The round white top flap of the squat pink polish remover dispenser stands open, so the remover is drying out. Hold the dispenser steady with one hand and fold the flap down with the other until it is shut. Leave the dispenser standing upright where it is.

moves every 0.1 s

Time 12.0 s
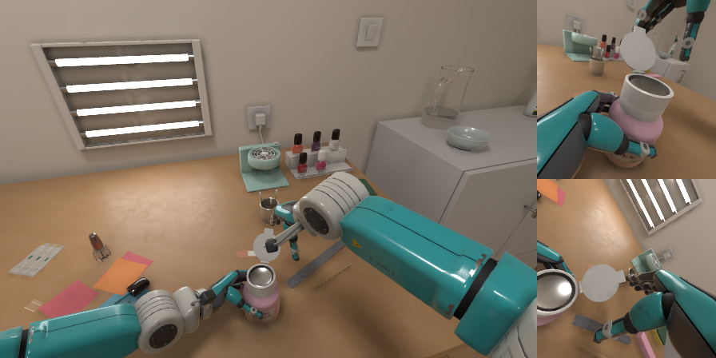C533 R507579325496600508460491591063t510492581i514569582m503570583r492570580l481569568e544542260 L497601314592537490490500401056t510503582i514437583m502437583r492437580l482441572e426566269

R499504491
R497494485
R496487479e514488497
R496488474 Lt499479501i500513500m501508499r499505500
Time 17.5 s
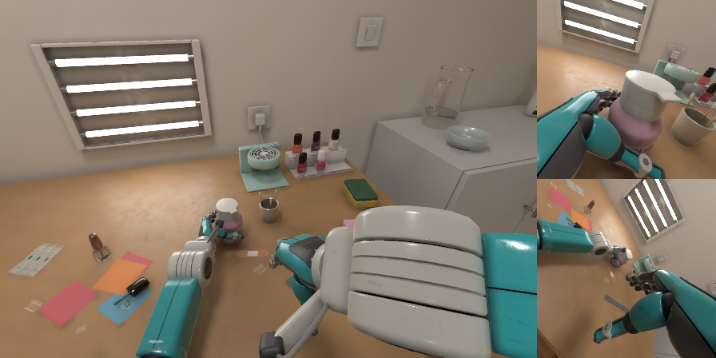C533 R506561289496600508460491591063t510492581i514570582m503570583r492570580l481569568e564528249 L478601357566537565570501428063t510519575i514420576m503420577r492420575l481422560e464588267

L500498498
L495489493t500499501
L488479487
L482470481e483503488
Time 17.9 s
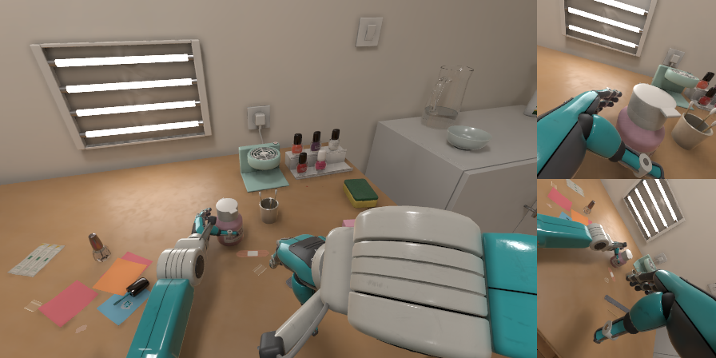C533 R506561289496600508460491591063t510492581i514570582m503570583r492570580l481569568e564528249 L475597355566537565570501428063t510518576i514420576m503420577r492420575l481422560e462589265

L480465478e479502487
L479463477
L479463478
L482468480
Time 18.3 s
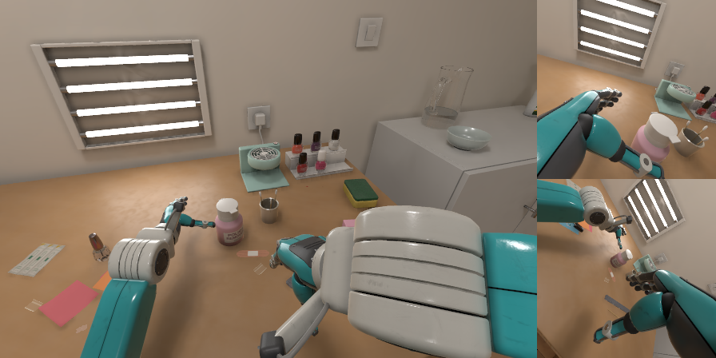C533 R506561290496600508460491591063t510492581i514570582m503570583r492570580l481569568e565528250 L465581345566537565570501428063t510518576i514420576m503420577r492420575l481422560e453589260

L486474484
L492485490
L497494496
hold
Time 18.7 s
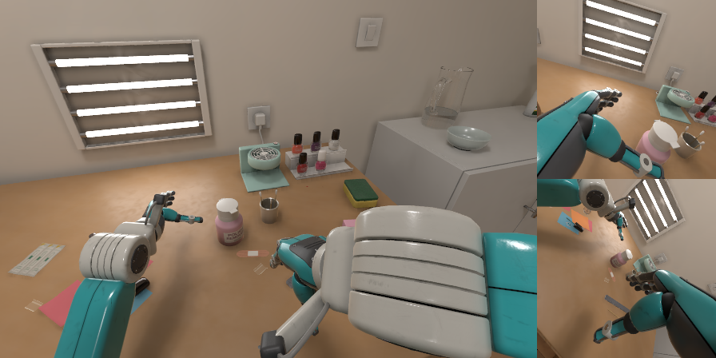C533 R506561290496600508460491591063t510492581i514570582m503570583r492570580l481569568e565528250 L462576342566537565570501428063t510518576i514420576m503420577r492420575l481422560e449589258

hold
hold
hold
hold
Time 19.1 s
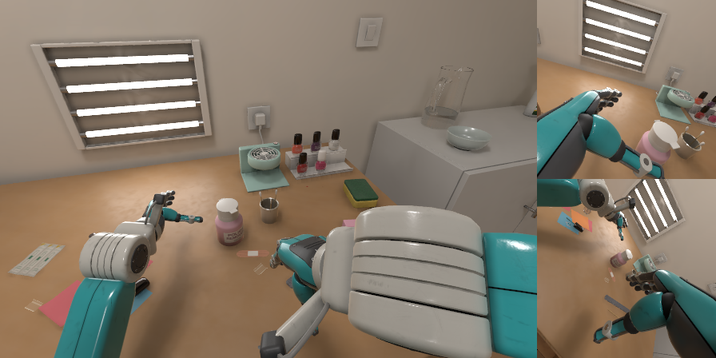C533 R506561290496600508460491591063t510492581i514570582m503570583r492570580l481569568e565528250 L462576342566537565570501428063t510518576i514420576m503420577r492420575l481422560e449589259

hold
hold
hold
hold
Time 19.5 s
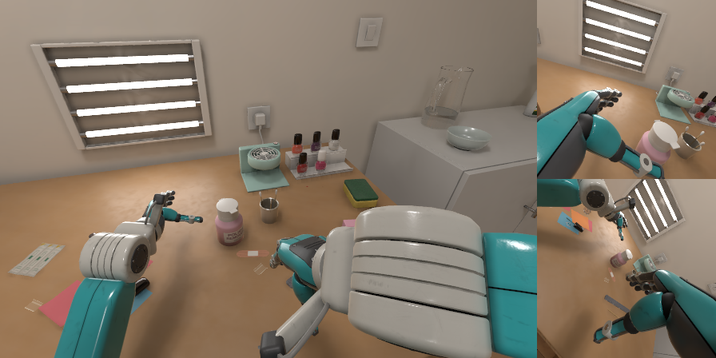C533 R506561290496600508460491591063t510492581i514570582m503570583r492570580l481569568e565528250 L462576342566537565570501428063t510518576i514420576m503420577r492420575l481422560e449589259

done
